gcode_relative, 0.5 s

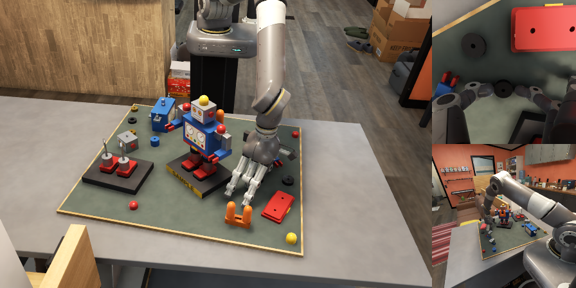R 692 173 16, 0 0 -100, 83 -55 0, 39, tips 0 -31 158, 30 124 157, 0 31 160, -30 124 158. Base. Camera 1499 43 752, -80 -1 -60, -4 100 5

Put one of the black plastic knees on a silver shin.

G91 G1 X0.0 Y0.0 Z0.0 A0.0 B0.0 C0.0 S30.8
M100 (thumb) 0.0 -0.5 0.2
M100 (middle) 0.0 -1.1 -0.5
